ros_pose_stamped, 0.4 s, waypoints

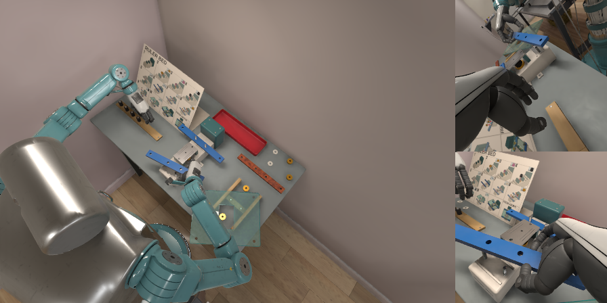R 394 -46 131, -3 53 -85, 100 4 -1, 16, tips 18 25 108, 19 66 109, 6 45 62. L 519 254 135, 0 0 -100, 20 98 0, 34, tips 15 -22 124, 24 -72 125, 6 -72 125. Base. Camera 111 -334 1120, 41 16 -90, 49 -87 7
right_pose: {position: {x: 0.3939, y: -0.0462, z: 0.1313}, orientation: {x: -0.668, y: -0.691, z: -0.186, w: 0.203}}
right_gripper: {position: 0.0155}
right_thumb: {thumb_x: 0.0177, thumb_y: 0.0251, thumb_z: 0.1075}
right_index: {index_x: 0.0190, index_y: 0.0659, index_z: 0.1089}
right_middle: {middle_x: 0.0063, middle_y: 0.0453, middle_z: 0.0624}
left_pose: {position: {x: 0.5188, y: 0.2538, z: 0.1355}, orientation: {x: -0.101, y: -0.995, z: 0.000, w: 0.002}}
left_gripper: {position: 0.0344}
left_thumb: {thumb_x: 0.0149, thumb_y: -0.0224, thumb_z: 0.1239}
left_index: {index_x: 0.0238, index_y: -0.0717, index_z: 0.1254}
left_middle: {middle_x: 0.0063, middle_y: -0.0718, middle_z: 0.1250}
base: {forward: 0.0000, left: 0.0000, turn_left: 0.000}

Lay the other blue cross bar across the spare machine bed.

right_pose: {position: {x: 0.3783, y: -0.0218, z: 0.1070}, orientation: {x: -0.736, y: -0.604, z: -0.230, w: 0.204}}
right_gripper: {position: 0.0007}
right_thumb: {thumb_x: 0.0206, thumb_y: 0.0471, thumb_z: 0.0955}
right_index: {index_x: 0.0217, index_y: 0.0441, index_z: 0.0946}
right_middle: {middle_x: 0.0063, middle_y: 0.0453, middle_z: 0.0626}
left_pose: {position: {x: 0.5187, y: 0.2538, z: 0.1355}, orientation: {x: -0.101, y: -0.995, z: 0.000, w: 0.002}}
left_gripper: {position: 0.0350}
left_thumb: {thumb_x: 0.0150, thumb_y: -0.0223, thumb_z: 0.1239}
left_index: {index_x: 0.0235, index_y: -0.0722, index_z: 0.1247}
left_middle: {middle_x: 0.0062, middle_y: -0.0719, middle_z: 0.1250}
